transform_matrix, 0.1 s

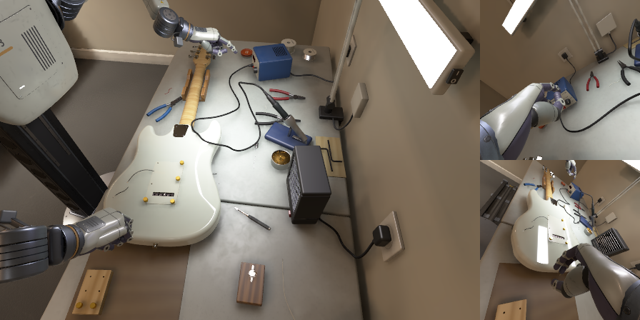R 452 -271 123, 0 0 -100, 25 97 0, 17, tips 15 30 125, 24 63 125, 6 63 125, -10 40 66, -21 39 59. L 429 464 138, 32 20 -93, -79 -48 -37, 0, tips 33 -78 94, 29 -110 121, 5 -40 64, -10 -37 59, -22 -37 54. Base. Camera 791 -405 716, -19 58 -79, 95 31 0
right matrix: -0.968 0.251 0.004 0.452 0.251 0.968 -0.002 -0.271 -0.004 -0.001 -1.000 0.123; gripper: 0.017; thumb: 0.015 0.030 0.125; index: 0.024 0.063 0.125; middle: 0.006 0.063 0.125; ring: -0.010 0.040 0.066; little: -0.021 0.039 0.059
left matrix: 0.522 -0.791 0.319 0.429 -0.853 -0.484 0.196 0.464 0.000 -0.374 -0.927 0.138; gripper: 0.000; thumb: 0.033 -0.078 0.094; index: 0.029 -0.110 0.121; middle: 0.005 -0.040 0.064; ring: -0.010 -0.037 0.059; little: -0.022 -0.037 0.054
base: 0.000 0.000 0.000

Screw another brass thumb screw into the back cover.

right matrix: -0.984 -0.180 0.004 0.446 -0.180 0.984 0.000 -0.306 -0.004 -0.001 -1.000 0.123; thumb: 0.014 0.030 0.125; index: 0.024 0.063 0.126; middle: 0.007 0.062 0.125; ring: -0.010 0.040 0.065
left thumb: 0.033 -0.078 0.095; index: 0.029 -0.111 0.121
